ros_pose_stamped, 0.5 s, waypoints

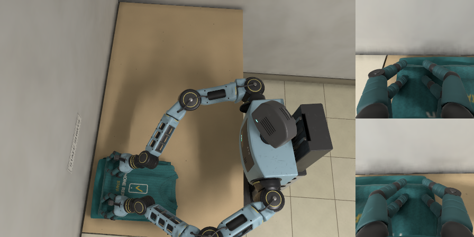R 707 1 74, 80 -11 -59, -14 -99 0, 29, tips 19 -23 131, 19 22 131, -19 22 131, -19 -23 131. L 730 186 74, 80 -11 -58, -13 -99 0, 29, tips 19 23 131, 19 -23 131, -19 -23 131, -19 23 131. Base. Camera 453 444 1651, -4 -38 -92, -100 6 1
right_pose: {position: {x: 0.7071, y: 0.0014, z: 0.0740}, orientation: {x: 0.889, y: -0.061, z: 0.453, w: 0.030}}
right_gripper: {position: 0.0293}
right_thumb: {thumb_x: 0.0189, thumb_y: -0.0231, thumb_z: 0.1310}
right_index: {index_x: 0.0186, index_y: 0.0224, index_z: 0.1308}
right_middle: {middle_x: -0.0186, middle_y: 0.0224, middle_z: 0.1310}
right_ring: {ring_x: -0.0186, ring_y: -0.0232, ring_z: 0.1308}
left_pose: {position: {x: 0.7297, y: 0.1857, z: 0.0737}, orientation: {x: 0.888, y: -0.059, z: 0.455, w: 0.032}}
left_gripper: {position: 0.0294}
left_thumb: {thumb_x: 0.0185, thumb_y: 0.0230, thumb_z: 0.1311}
left_index: {index_x: 0.0186, index_y: -0.0226, index_z: 0.1310}
left_middle: {middle_x: -0.0186, middle_y: -0.0233, middle_z: 0.1313}
left_ring: {ring_x: -0.0186, ring_y: 0.0227, ring_z: 0.1308}
base: {forward: 0.0000, left: 0.0000, turn_left: 0.000}

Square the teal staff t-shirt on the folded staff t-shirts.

right_pose: {position: {x: 0.7161, y: 0.0002, z: 0.0708}, orientation: {x: 0.889, y: -0.061, z: 0.453, w: 0.030}}
right_gripper: {position: 0.0298}
right_thumb: {thumb_x: 0.0189, thumb_y: -0.0234, thumb_z: 0.1310}
right_index: {index_x: 0.0186, index_y: 0.0227, index_z: 0.1309}
right_middle: {middle_x: -0.0186, middle_y: 0.0235, middle_z: 0.1310}
right_ring: {ring_x: -0.0186, ring_y: -0.0233, ring_z: 0.1313}
left_pose: {position: {x: 0.7386, y: 0.1854, z: 0.0715}, orientation: {x: 0.888, y: -0.059, z: 0.454, w: 0.032}}
left_gripper: {position: 0.0297}
left_thumb: {thumb_x: 0.0185, thumb_y: 0.0230, thumb_z: 0.1315}
left_index: {index_x: 0.0186, index_y: -0.0230, index_z: 0.1311}
left_middle: {middle_x: -0.0186, middle_y: -0.0237, middle_z: 0.1313}
left_ring: {ring_x: -0.0186, ring_y: 0.0234, ring_z: 0.1311}
